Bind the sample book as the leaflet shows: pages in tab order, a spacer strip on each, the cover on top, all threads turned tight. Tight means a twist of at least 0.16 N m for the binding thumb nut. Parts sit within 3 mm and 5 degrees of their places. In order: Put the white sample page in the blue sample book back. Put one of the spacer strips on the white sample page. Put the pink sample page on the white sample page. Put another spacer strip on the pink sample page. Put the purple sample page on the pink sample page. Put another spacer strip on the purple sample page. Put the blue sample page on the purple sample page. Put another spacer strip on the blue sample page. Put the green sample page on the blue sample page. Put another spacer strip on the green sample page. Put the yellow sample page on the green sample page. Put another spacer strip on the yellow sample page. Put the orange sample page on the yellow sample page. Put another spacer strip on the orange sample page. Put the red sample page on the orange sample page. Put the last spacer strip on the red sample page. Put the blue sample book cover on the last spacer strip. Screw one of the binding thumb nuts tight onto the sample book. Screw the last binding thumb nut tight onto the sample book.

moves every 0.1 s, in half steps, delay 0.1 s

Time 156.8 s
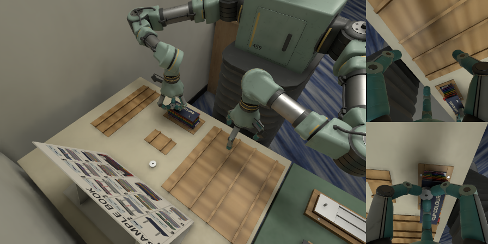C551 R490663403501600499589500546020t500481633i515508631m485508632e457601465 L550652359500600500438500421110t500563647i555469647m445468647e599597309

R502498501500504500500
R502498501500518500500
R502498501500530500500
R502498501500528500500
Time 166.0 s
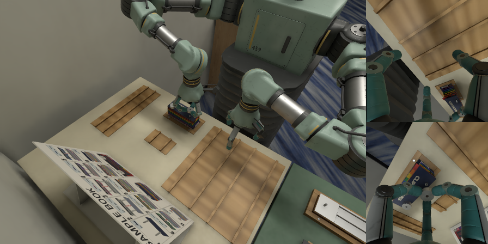C551 R507654389500600500452500412021t500481631i516509632m484509631e462568434 L550652359500600500438500421110t500563647i555469647m446468647e599597308

R500522504t500506497i491495494m509495495
R500524504
R503524503
R501522503
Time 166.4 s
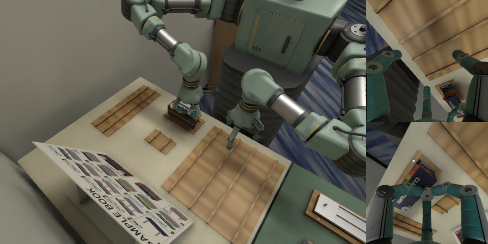C551 R507657389500600500452500412020t500482632i516509631m485509631e461571434 L550652359500600500438500421110t500563647i555469647m446468647e599597308

R504514501
hold
hold
hold
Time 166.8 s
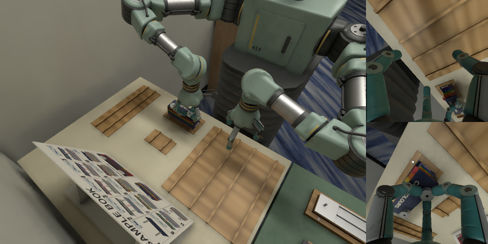C551 R507661389500600500452500412020t500482632i516509631m485509631e461573433 L550652359500600500438500421110t500563647i555469647m445468647e599597308

hold
R501500503
R499502502
R499504502499504502500
R502502501499510502500
R502502501500514500500
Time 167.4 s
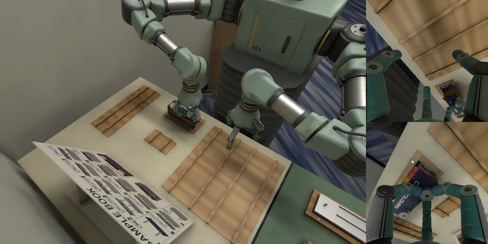C551 R507661389500600500451500413020t500482632i516509631m485509631e461574433 L550652359500600500438500421110t500563647i555469647m445468647e599597308

R502502501500516500500
R502502501500516500500
R502500501500522500500
R502500501500546500500
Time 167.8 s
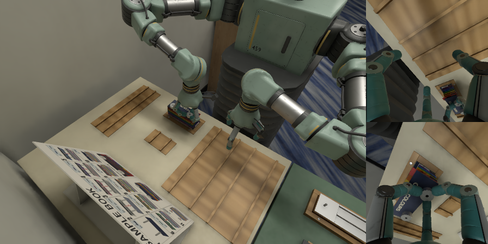C551 R507662389500600500443500418020t500482632i516509631m485509631e461575433 L550652359500600500438500421110t500563647i555469647m445468647e599597308

R501500503500576500500
R501502503500598500500
R502502501498604499500
R502502501500606500500
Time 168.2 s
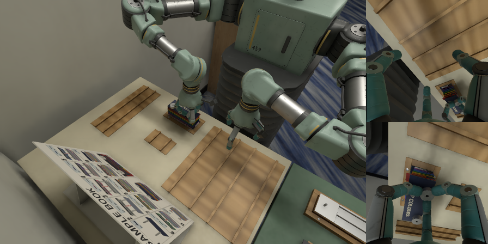C551 R507662389500600500417500444020t500482632i516509631m485509631e460578435 L551652359500600500438500421110t500563647i555469647m446468647e599597308

R502502501499606502500
R502502501500608500500
R502500501500608500500
R502500501500608500500
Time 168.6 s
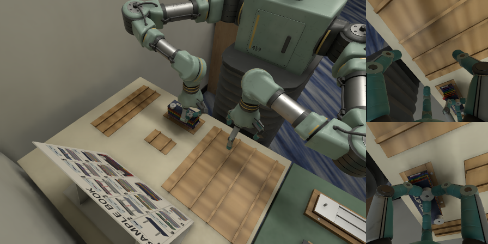C551 R507663389500600500400500505020t500482631i516509631m485509631e459584436 L551652359500600500438500421110t500563647i555469647m445468647e599597308

R502500501500606500500
R502500501499606502500
R502502501500606500500
R502500501500606500500
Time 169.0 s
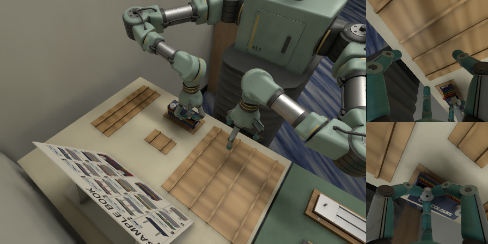C551 R508663389500600500423500564020t500482632i516509631m485509631e459590438 L550652359500600500438500421110t500563647i555469647m445468647e599597308

R502500501500608500500
R502500501500608500500
R502502501500608500500
R502502501500606500500
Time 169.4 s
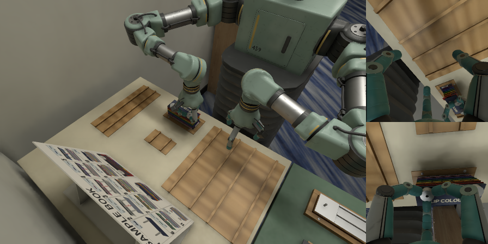C551 R508663389500600500485500599020t500482632i516509631m485509631e460598440 L551652359500600500438500421110t500563647i555469647m445468647e599597308

R500500500500606500500
R500500500500606500500
R500500500500606500500
R502502501500606500500
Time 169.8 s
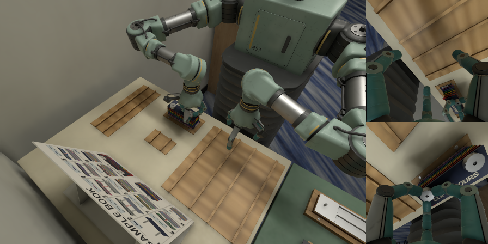C551 R508663389500600499547501588020t500482632i516509631m485509631e460604441 L551652359500600500438500421110t500563647i555469647m445468647e599597308

R501502503500608500500
R501500503500608500500
R499500502500608500500
R499502502500606500500
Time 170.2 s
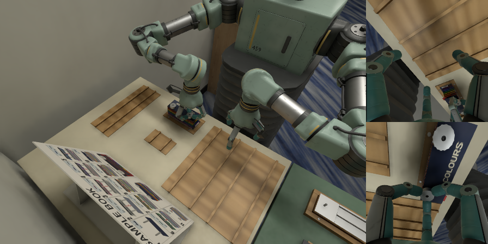C551 R508663389500600500591501542020t500482631i516509631m485509631e462610441 L551652359500600500438500421110t500563647i555469647m446468647e599597308

R499502502500606500500
R499500502500606500500
R501500503500606500500
R501500503498606499500
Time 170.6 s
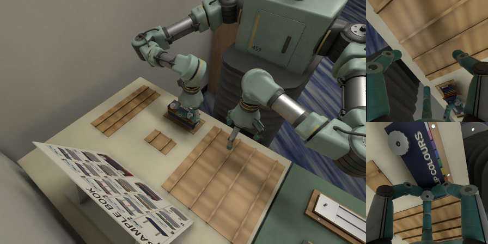C551 R507663389500600500599500488020t500482631i516509631m485509631e463615442 L551652359500600500438500421110t500563647i555469647m445468647e599597308

R501502503498606499500i490496495m508494494
R501502503500608500500
R501502503500608500500
R501500503500608500500
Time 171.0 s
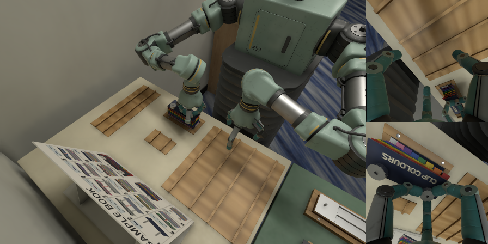C551 R507663389500600500572500431020t500482631i516509631m485509631e466621442 L551652359500600500438500421110t500563647i555469647m445468647e599597308

R501500503500596500500
R501500503500564500500
hold
hold
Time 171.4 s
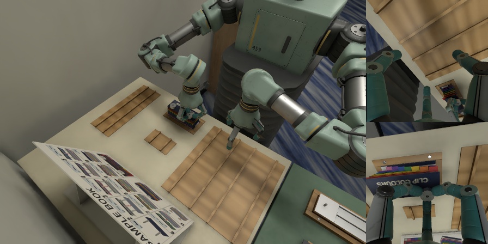C551 R507663389500600500523500403020t500482631i516509631m485509631e468624442 L551652359500600500438500421110t500563647i555469647m446468647e599597308

hold
R502496501t500505498i491497496m507495495
R502494501498490499500t500502499i496498498m503497498
R502492501498452499500t500499500i501500500m500500501e481460499
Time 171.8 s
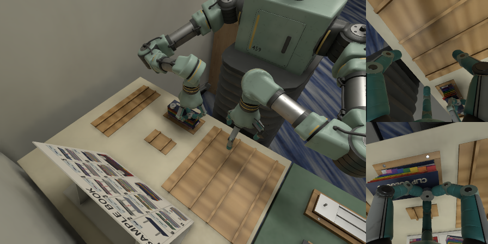C551 R507663389500600500519500402020t500482632i516509631m485509631e468624442 L551652359500600500438500421110t500563647i555469647m445468647e599597308

R502494501498408499500t500498500i502501500m499501500e472436500
R504494501499376502500t500497500i503501500m498502500
R504496501500364500500m498502499
R504498501500362500500
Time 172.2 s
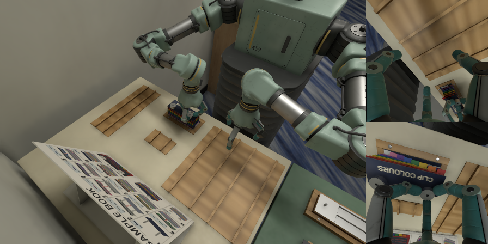C551 R507662389500600500567500426025t500479632i519511632m483510632e464616442 L550652359500600500438500421110t500563647i555469647m445468647e599597308

R501498503500362500500
R501498503500362500500t500499500i500501500m499501500
R501496503500360500500t500498501i501501501m498501501
R502496501500360500500
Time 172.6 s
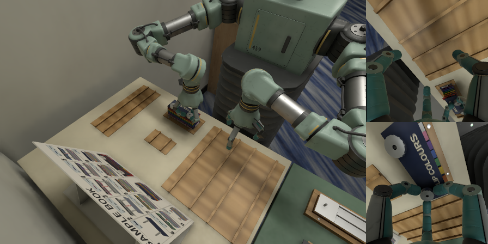C551 R507662389500600500599500510028t500478632i519511632m481511631e461605441 L550652359500600500438500421110t500563647i555469647m445468647e599597308

R502496501499362502500
R502498501499362502500
R502498501500362500500
R502498501500360500500
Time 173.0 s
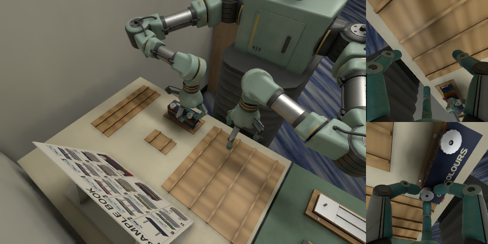C551 R507662389500600500567500574030t500477633i520511633m480511632e460599440 L550652359500600500438500421110t500563647i555469647m445468647e599597308

R502496501500362500500
R502496501499362502500
R502496501499362502500
R502498501500360500500
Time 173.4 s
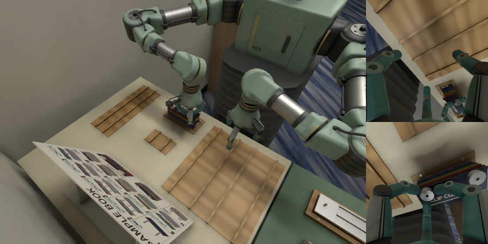C551 R507662389500600500491500600030t500477633i520511633m480511632e459591438 L550652359500600500438500421110t500563647i555469647m445468647e599597308

R501498503500360500500
R501498503500362500500e504466491
R502498501500362500500
R502498501499362502500
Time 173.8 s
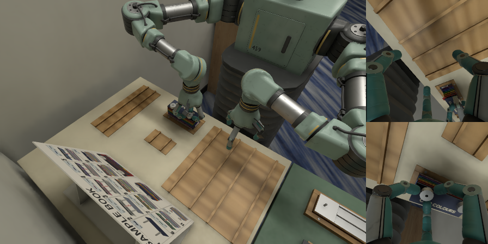C551 R507662389500600500420500560030t500477633i520511633m480511632e459584437 L550652359500600500438500421110t500563647i555469647m446468647e599597308

R502496501499360502500
R502496501499360502500
R502496501500360500500
R502498501500362500500
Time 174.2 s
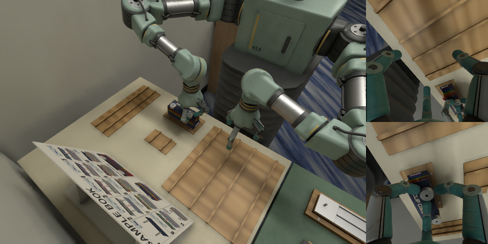C551 R507662389500600499402500480030t500477633i520511633m480511632e460577434 L550652359500600500438500421110t500563647i555469647m445468647e599597308

R502498501500362500500
R502498501500362500500
R502496501499368502500
R502496501499408502500
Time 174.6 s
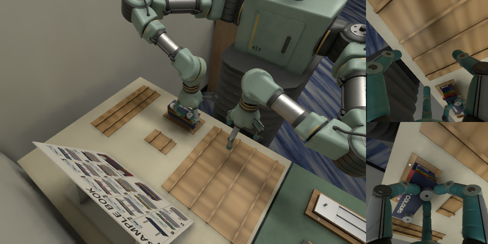C551 R507662389501600499449500414030t500477633i520511633m480511632e462570432 L550652359500600500438500421110t500563647i555469647m445468647e599597308

R501498503500452500500
hold
hold
hold
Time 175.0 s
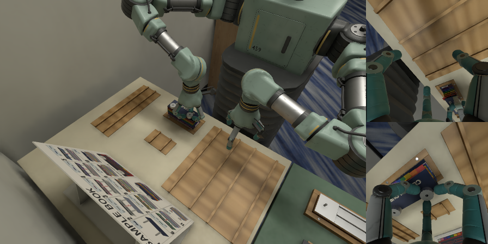C551 R507662389501600499477500403030t500477633i520511633m480511632e463567431 L551652359500600500438500421110t500563647i555469647m445468647e599597308

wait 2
R504498501501500503500t500506500i496498500m504498500
R504500501501508503500
R504500501501546503500i496498500
R504500501500590500500t500499500m504498500
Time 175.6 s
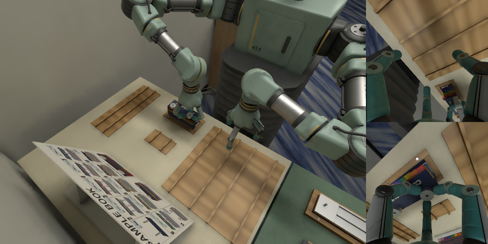C551 R507662389500600500476500403024t500481633i518510633m482510632e463567430 L550652359500600500438500421110t500563647i555469647m446468647e599597308

R502500501500624500500t500500499i498499499m501499499
R502498501500636500500t500503497i495497497m504496497
R502498501500638500500t500507496i493496495m507494495
R504498501500640500500t500508496i491495494m508493494
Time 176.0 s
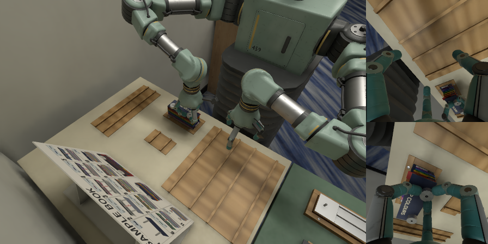C551 R508662389500600501424500435022t500481632i516509632m484510632e462573432 L550652359500600500438500421110t500563647i555469647m445468647e599597308

R504498501500640500500t500507496
R502496501498640499500
R501496503498638499500
R502496501498638499500i493495495
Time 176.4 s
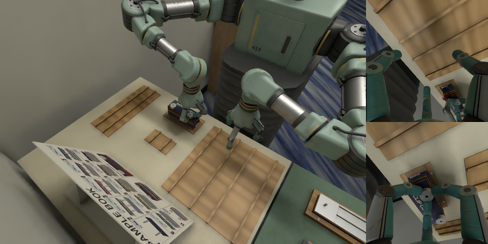C551 R508663389500600501401500513020t500482632i515509632m485510631e460580435 L550652359500600500438500421110t500563647i555469647m446468647e599597308

R502498501501640498500
R502498501501640498500
R502498501500640500500
R502496501500638500500
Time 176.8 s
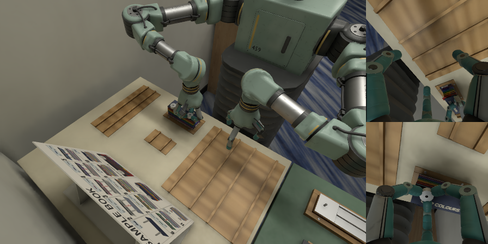C551 R508663389502600500443501582020t500482632i515509632m485510631e459588438 L550652359500600500438500421110t500563647i555469647m445468647e599597308

R502496501500638500500m507492495
R502496501500638500500
R502496501500640500500
R502496501500640500500
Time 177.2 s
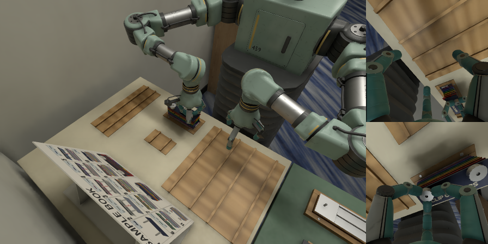C551 R508663389501600499522501597020t500482632i515509632m485510631e459596440 L550652359500600500438500421110t500563647i555469647m445468647e599597308

R502496501500640500500
R502498501500638500500
R502498501500638500500
R502498501500640500500
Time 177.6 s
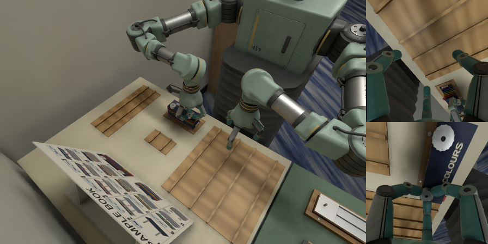C551 R508663389500600498588500548020t500482632i515509632m485509632e460604441 L550652359500600500438500421110t500563647i555469647m445468647e599597308

R502496501500640500500
R502496501500640500500e511536500
R502496501500638500500m506492494e507524498
R502496501500638500500
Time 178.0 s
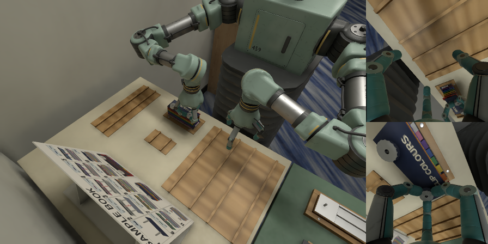C551 R508663389499600499594500467020t500482632i515509632m485509632e462612442 L550652359500600500438500421110t500563647i555469647m446468647e599597308

R502498501501638498500
R502496501501632498500t500505497i495496497m505494496
R503496503500594500500t500502499i498499499m502498499
R503494503500540500500t500499500i501500500m500501500
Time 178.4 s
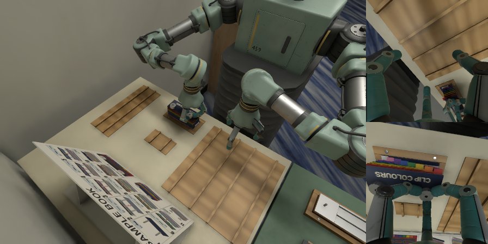C551 R508663389499600500540500408020t500481632i515508632m484509631e464618442 L550652359500600500438500421110t500563647i555469647m446468647e599597308

R503494503500468500500t500498500i502501500m498501500
R502496501500412500500t500497500i503502500m497501500
R502496501499376502500
R501498503499364502500t500498500
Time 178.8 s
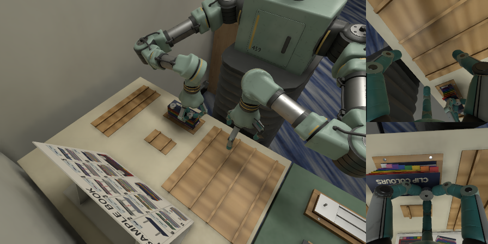C551 R508662389499600500541500409025t500479632i517510632m483510632e464617442 L550652359500600500438500421110t500563647i555469647m446468647e599597308

R501496503500360500500i502501500m499501500
R501498503500360500500t500499500m499501500
R502496501500362500500
R502498501500362500500
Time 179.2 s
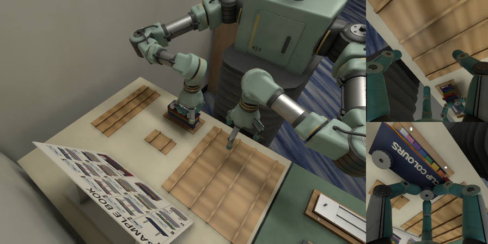C551 R508662389499600499595500469029t500477632i519511632m481511632e461609442 L550652359500600500438500421110t500563647i555469647m445468647e599597308

R502496501500362500500m499500500
R502498501499360502500
R502496501499362502500
R502498501499362502500
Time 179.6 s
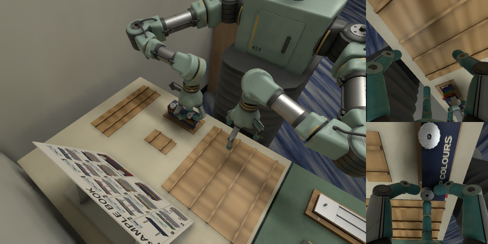C551 R508662389500600499587500550030t500477632i520511632m480511632e460601441 L550652359500600500438500421110t500563647i555469647m445468647e599597308

R502496501500362500500
R502498501500360500500
R502496501500360500500
R502498501499360502500
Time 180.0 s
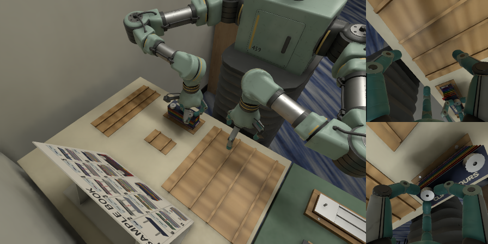C551 R508662389501600499522501598030t500477632i520511632m480511632e459593439 L550652359500600500438500421110t500563647i555469647m445468647e599597308

R502496501499362502500
R501498503500362500500
R501496503500362500500
R502498501500362500500
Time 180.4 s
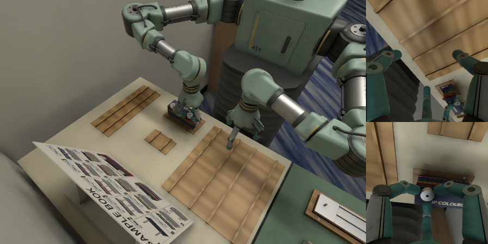C551 R508662389501600500442501581030t500477632i520511632m480511632e459585437 L550652359500600500438500421110t500563647i555469647m446468647e599597308

R502496501499360502500
R502498501499360502500
R502498501499360502500
R502498501500362500500e513454479
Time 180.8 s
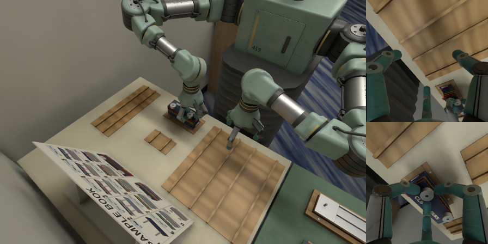C551 R508662389500600500401500511030t500477632i520511632m480511632e460578434 L550652359500600500438500421110t500563647i555469647m445468647e599597308

R502496501500362500500
R502496501500362500500
R502498501499360502500
R501498503499368502500
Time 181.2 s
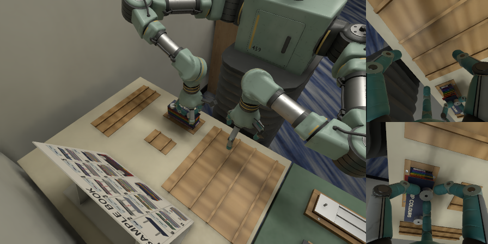C551 R508662389500600500425500434030t500477632i520511632m480511632e463570431 L550652359500600500438500421110t500563647i555469647m445468647e599597308

R501498503499408502500
R501496503502452501500
hold
R502498501
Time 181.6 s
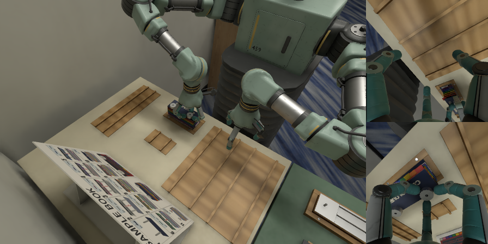C551 R508662389499600500476500403030t500477632i520511632m480511632e464565429 L551652359500600500438500421110t500563647i555469647m445468647e599597308

hold
hold
hold
R504500501498500499500t500505500i496498500m504498500
R503500503498508499500
